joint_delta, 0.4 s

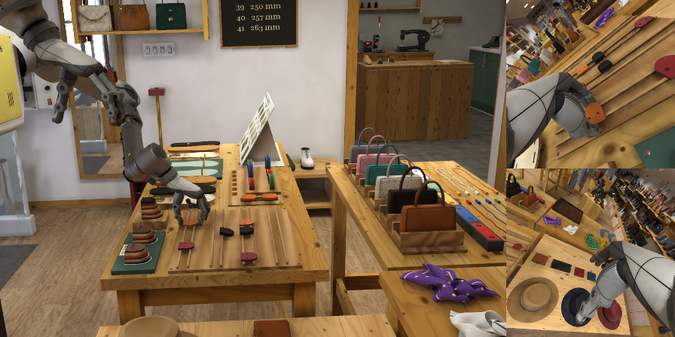R joints 59 69 -25 122 -111 99 -124, 528 -239 1338, 0 0 -100, 100 0 0, 104, tips 9 -10 133, 25 112 135, 7 113 135, -11 113 131. L joints 19 61 -70 112 -1 -60 98, 500 337 889, -1 0 -100, -96 -27 0, 44, tips 13 -19 134, 26 -80 136, 6 -80 136, -11 -43 71. Torso joints 932. Base. Camera 1045 -1108 1521, -22 93 -29, 97 22 -3

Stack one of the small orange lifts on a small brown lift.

L502505502509504495498484t501489498i500503499m500504498r500500497 B500500500
